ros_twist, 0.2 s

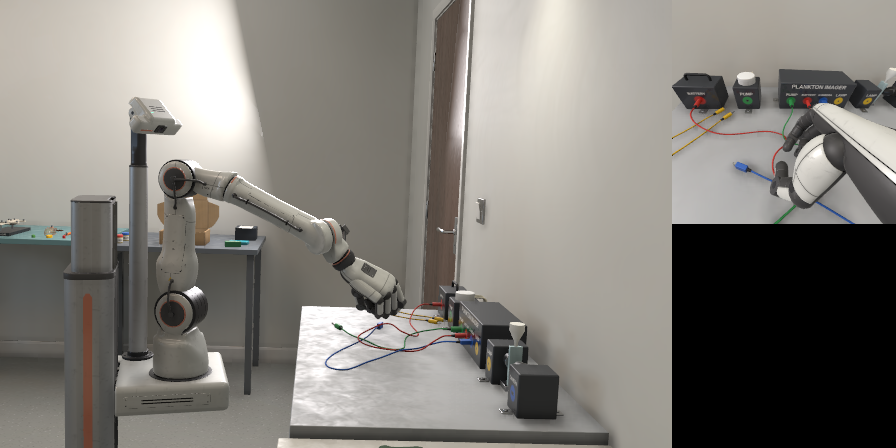R 593 -111 65, 23 42 -88, 82 -56 -5, 10, tips 24 45 155, 25 89 157, 9 62 105, -14 57 94, -30 56 85. Base. Camera 13 -1872 507, 24 96 -11, 97 -24 3

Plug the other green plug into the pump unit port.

twist: {linear: {x: -0.079, y: 0.044, z: -0.004}, angular: {x: 0.00, y: 0.00, z: 0.71}}
gripper: {position: 0.010}
thumb: {thumb_x: 0.000, thumb_y: 0.000, thumb_z: 0.000}
index: {index_x: 0.000, index_y: 0.000, index_z: 0.000}
middle: {middle_x: 0.000, middle_y: 0.000, middle_z: 0.000}
ring: {ring_x: 0.000, ring_y: 0.000, ring_z: 0.000}
little: {little_x: 0.000, little_y: 0.000, little_z: 0.000}
cmd_vel: {linear: {x: 0.000, y: 0.000}, angular: {z: 0.00}}
